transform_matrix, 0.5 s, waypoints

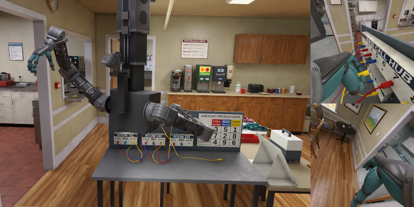R 470 -253 739, 0 0 -100, 100 0 0, 96, tips 15 -12 123, 21 106 124, 4 106 125, -13 107 122. L -366 4 277, -42 -27 -87, -54 84 1, 2, tips 18 -35 106, 18 -59 107, 7 -45 62, -11 -44 56. Base. Camera 1198 952 812, -82 -53 -19, -55 84 3
right matrix: 0.000 1.000 0.001 0.470 1.000 0.000 0.000 -0.253 0.000 0.001 -1.000 0.739; gripper: 0.096; thumb: 0.015 -0.012 0.123; index: 0.021 0.106 0.124; middle: 0.004 0.106 0.125; ring: -0.013 0.107 0.122
left matrix: -0.728 -0.539 -0.423 -0.366 -0.469 0.842 -0.265 0.004 0.499 0.005 -0.866 0.277; gripper: 0.002; thumb: 0.018 -0.035 0.106; index: 0.018 -0.059 0.107; middle: 0.007 -0.045 0.062; ring: -0.011 -0.044 0.056
base: 0.000 0.000 0.000

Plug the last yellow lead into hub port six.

left matrix: -0.729 -0.538 -0.424 -0.378 -0.468 0.843 -0.266 -0.019 0.500 0.004 -0.866 0.264; gripper: 0.000; thumb: 0.019 -0.043 0.102; index: 0.020 -0.049 0.101; middle: 0.007 -0.045 0.063; ring: -0.011 -0.043 0.056
